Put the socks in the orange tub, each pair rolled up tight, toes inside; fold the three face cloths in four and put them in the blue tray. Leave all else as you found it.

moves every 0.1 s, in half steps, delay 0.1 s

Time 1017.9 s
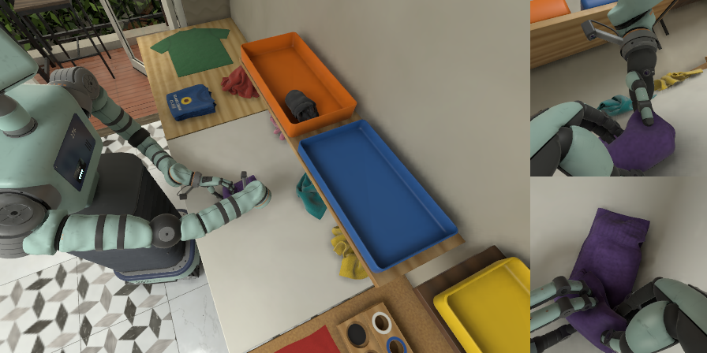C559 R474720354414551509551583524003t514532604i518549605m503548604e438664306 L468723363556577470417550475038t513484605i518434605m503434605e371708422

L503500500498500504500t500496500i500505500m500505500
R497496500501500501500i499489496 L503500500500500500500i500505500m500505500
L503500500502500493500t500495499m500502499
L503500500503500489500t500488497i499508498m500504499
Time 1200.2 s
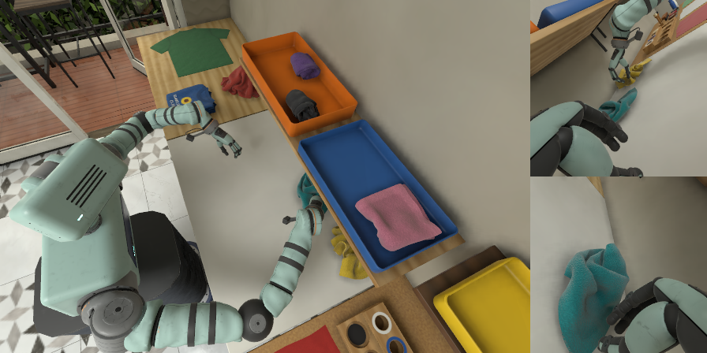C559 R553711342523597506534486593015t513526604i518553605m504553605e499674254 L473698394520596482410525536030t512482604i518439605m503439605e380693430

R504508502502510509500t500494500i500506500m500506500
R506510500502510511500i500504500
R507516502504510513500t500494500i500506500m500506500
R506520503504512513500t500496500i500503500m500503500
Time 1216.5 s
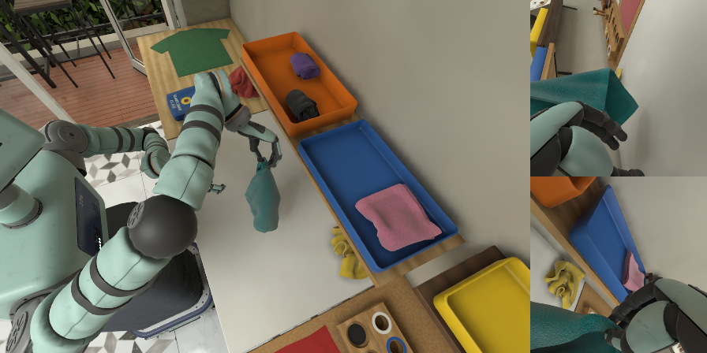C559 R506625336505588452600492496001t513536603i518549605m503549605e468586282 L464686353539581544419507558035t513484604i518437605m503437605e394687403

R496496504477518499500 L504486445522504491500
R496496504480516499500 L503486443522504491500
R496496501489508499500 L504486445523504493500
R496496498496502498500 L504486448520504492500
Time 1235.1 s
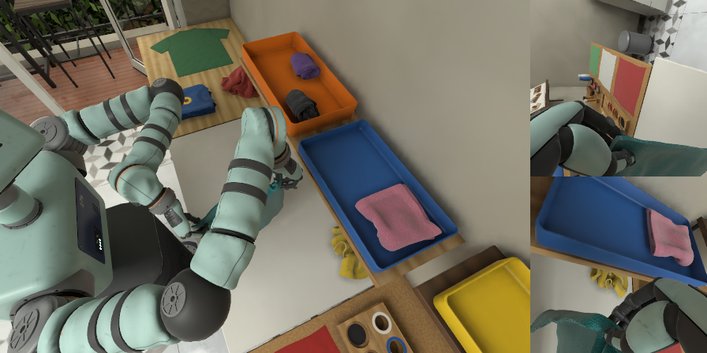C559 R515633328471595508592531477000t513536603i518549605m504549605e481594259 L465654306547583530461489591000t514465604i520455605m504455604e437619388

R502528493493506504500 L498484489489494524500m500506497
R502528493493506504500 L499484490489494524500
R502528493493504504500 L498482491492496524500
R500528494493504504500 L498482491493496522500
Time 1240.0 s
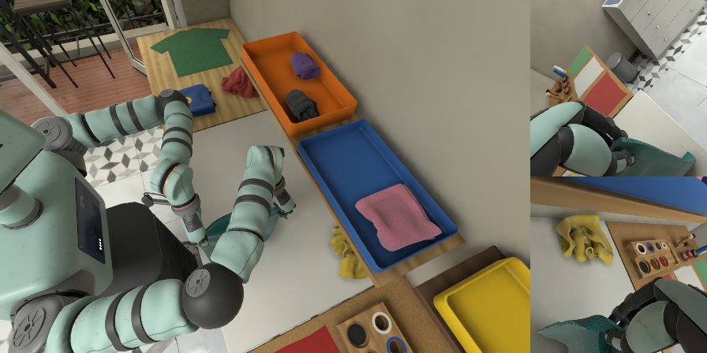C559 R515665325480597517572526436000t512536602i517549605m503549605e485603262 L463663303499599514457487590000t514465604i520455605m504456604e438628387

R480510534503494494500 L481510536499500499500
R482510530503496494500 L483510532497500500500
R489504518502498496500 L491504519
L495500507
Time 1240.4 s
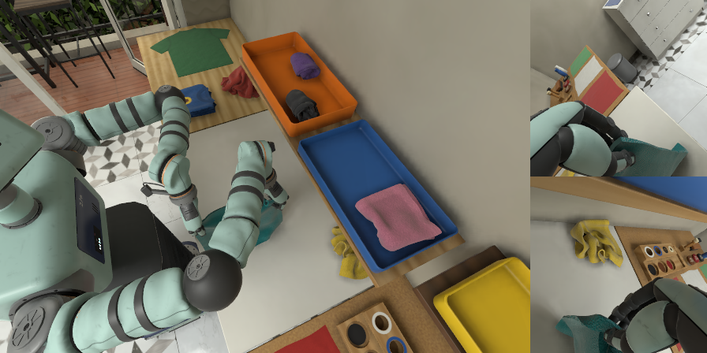C559 R512668333483597518575524439000t512536602i517549605m503549605e484604267 L459665310500599512457489590000t514465604i520455605m504456604e434632395

R499498499
hold
hold
hold
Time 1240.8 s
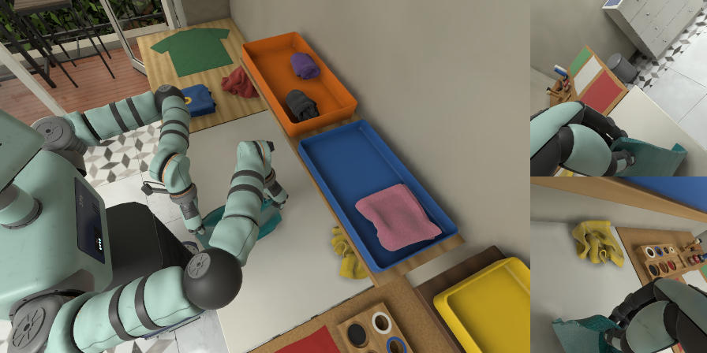C559 R512668333483597518576524439000t512536602i517549605m503549605e484605268 L459666310500599512457489590000t514465604i520455605m504456604e433632396

hold
hold
hold
hold
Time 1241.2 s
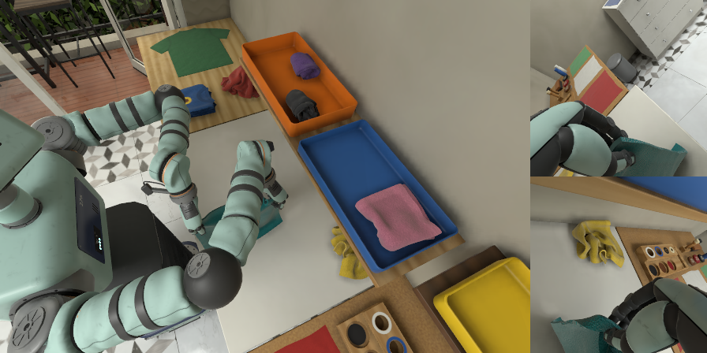C559 R512668333483597518576524439000t512536602i517549605m503549605e484605268 L459666311500599512457489590000t514465604i520455605m504456604e433632396

hold
hold
hold
hold
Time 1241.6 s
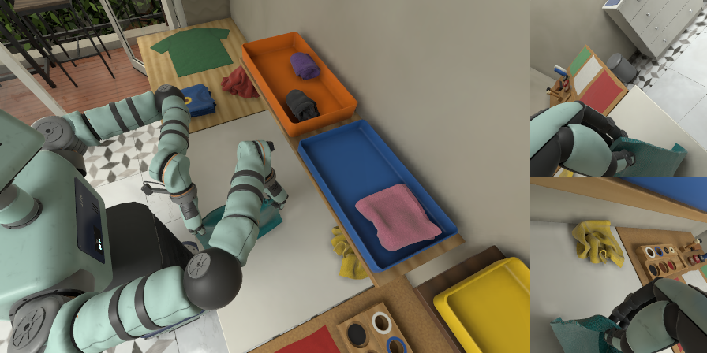C559 R512668333483597518576524439000t512536602i517549605m503549605e484605268 L459666310500599512457489590000t514465604i520455605m504456604e433632396

hold
hold
hold
hold
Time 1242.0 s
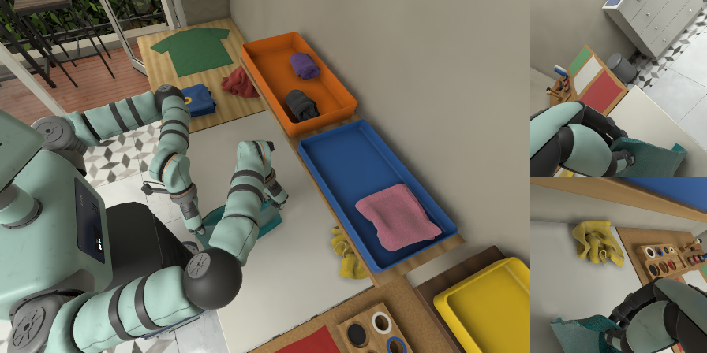C559 R512668333483597518576524439000t512536602i517549605m503549605e484605268 L459666310500599512457489590000t514465604i520455605m504456604e433632396

hold
hold
R489508515504498496500 L489508515499500499500
R483522529506494492500 L481520533
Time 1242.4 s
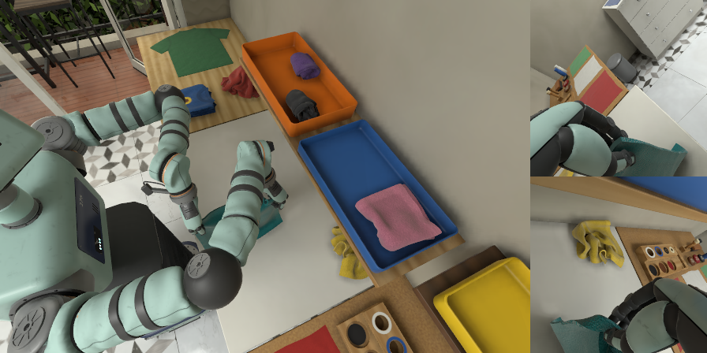C559 R512669333484597518576524440000t512536602i517549605m503549605e484605268 L459666311500599512457489590000t514465604i520455605m504456604e433632396

R480528537508494490500 L480524540497500500500
R480528537509494489500 L480524540496500498500
R480526534509494489500 L478524539
R480526534509494492500 L478526539499500499500e462536535
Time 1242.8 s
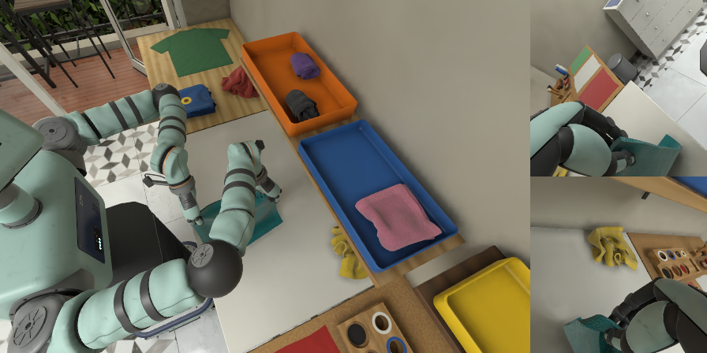C559 R508675341490597523580521445000t512536602i517549605m503549605e484608272 L455672320501600509457492590000t514465604i520455605m504456604e427638405

R480532534509494492500 L480528537497500500500
R481536533510496493500 L480532540497500500500
R481536533510496493500 L481534542499500499500
R481536533510496493500 L480536540499500499500
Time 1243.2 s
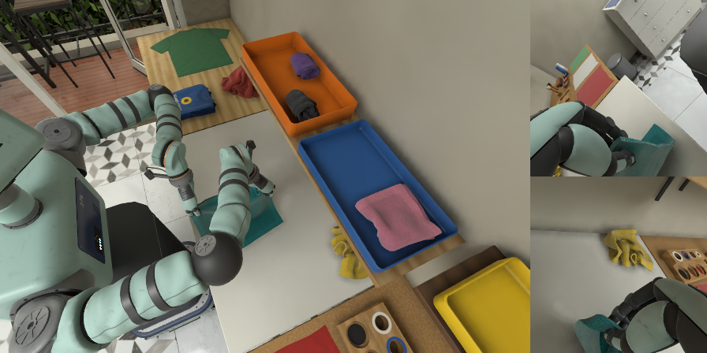C559 R505683349494595529584521449000t513536602i517549605m503549605e483613277 L451679329502600507457494590000t514465604i520455605m504456604e417645413

R481536533513496494500 L478536539499500499500
R481534533513498494500 L480534537497500500500
R485532528509498495500 L484530533
R489526521507498496500 L485528528
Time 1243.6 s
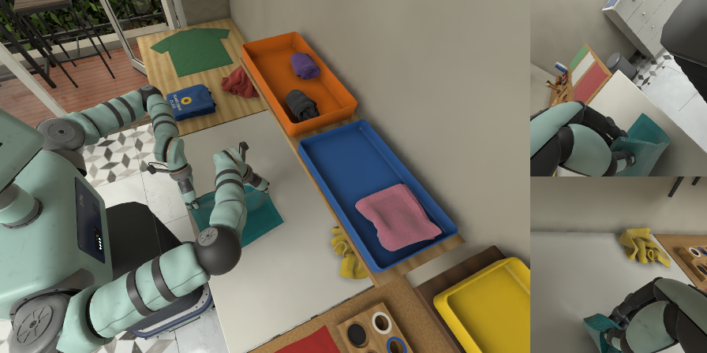C559 R501692358498593537586520453000t513536602i517549605m503549605e482619282 L447687337503600505457497590000t514465604i520455605m504456604e405652420

R489524518506498497500 L486528523
R489524518506498497500 L488528522
R488524519506498497500e479490533 L488528522
R488522516506498497500e465458548 L489526521
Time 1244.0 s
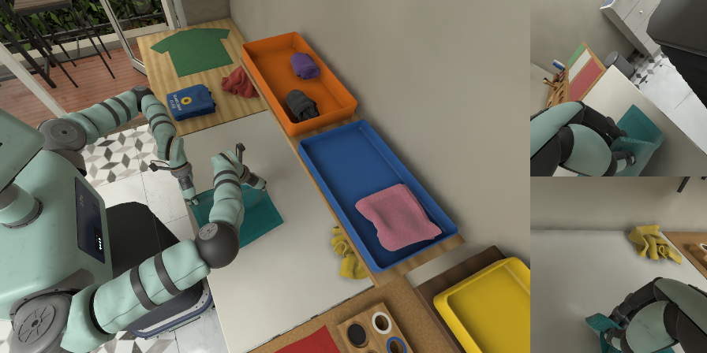C559 R499698362499592540587521455000t513536602i517549605m503549605e481625286 L445694343503600505457497590000t514465604i520455605m504456604e396655423

R494510508e473466533 L491514514
R499500501501500499500
hold
hold
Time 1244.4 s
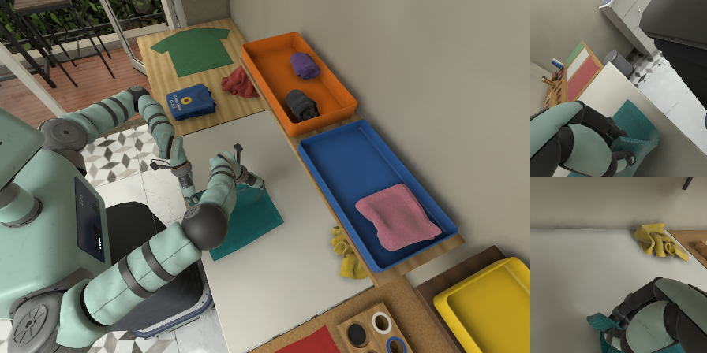C559 R498700365500591542587521456000t513536602i517549605m503549605e476618293 L443697346503600505457497590000t514465604i520455605m504456604e392657424

hold
hold
R499496496
hold
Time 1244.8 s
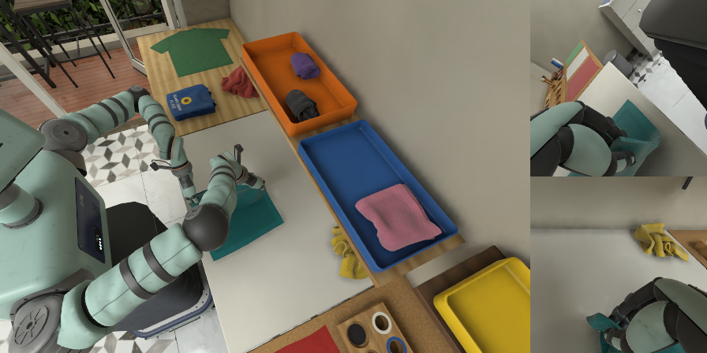C559 R498700365500591542587521456000t513536602i517549605m503549605e476618293 L444697346503600505457497590000t514465604i520455605m504456604e392657424

L499498496
hold
L499496496
hold
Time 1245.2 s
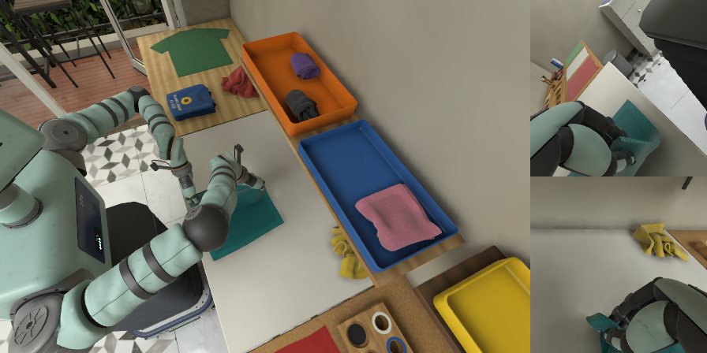C559 R498700364500591542587521456000t513536602i517549605m503549605e476618292 L444697346503600505457496590000t514465604i520455605m504456604e392657424

R503498492500498503500 L503500486504500502500
R510500478497492508500 L513504467513498505500
R516502467494488511500 L522504450518498508500
R516502464495488513500 L522504444518498508500e586502452
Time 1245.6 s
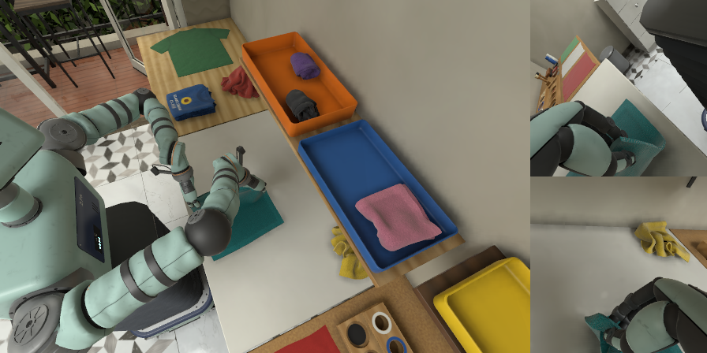C559 R499701362495591540588523459000t513536602i517549605m503549605e477618290 L445698342500599511456490589000t514465604i520455605m504456604e398657421

R516502464495488513500 L521504446518498508500e579500447
R513502467495488513500t502516493 L521504449518498508500
R513504469495488513500 L521508451517498506500
R514514468495488513500 L519516453514498506500
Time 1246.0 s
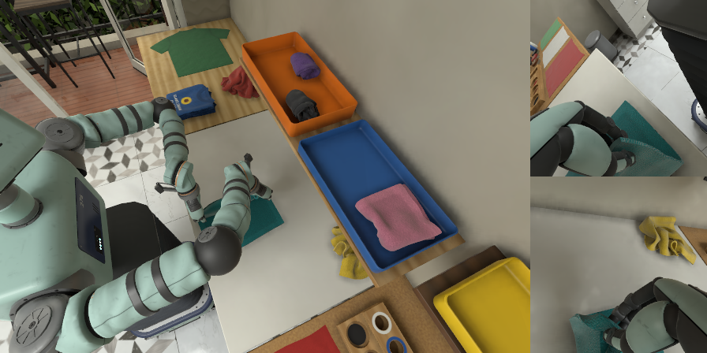C559 R503702354482592536589530466000t513536603i517549605m503549605e482619282 L450700331494597525456475586000t514465604i520455605m504456604e416656410

R516520467495488510500 L519522456514500506500
R516522467495488510500 L519524456514500506500
R516520467497488511500 L519524456514500506500
R516520467497488511500 L518524457514500506500
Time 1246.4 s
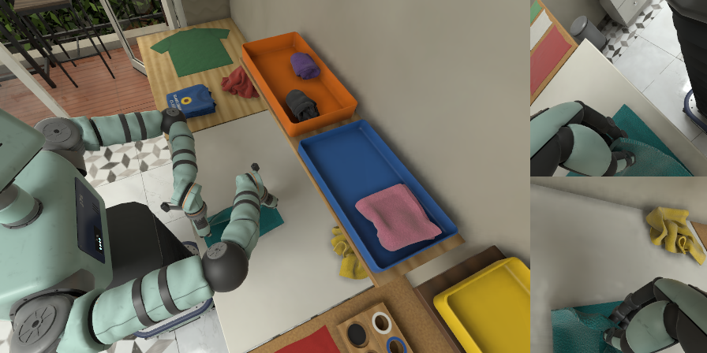C559 R506707347471591530589537473000t513536603i517549605m503549605e485623275 L455705321488593535457463583000t514465604i520455605m504456604e428655397

R514522471495488510500 L516524461511500506500
R512520475497490508500 L513524469510500505500
R510518478497490506500 L511522474508500503500
R508518479497490506500 L510522475508500503500
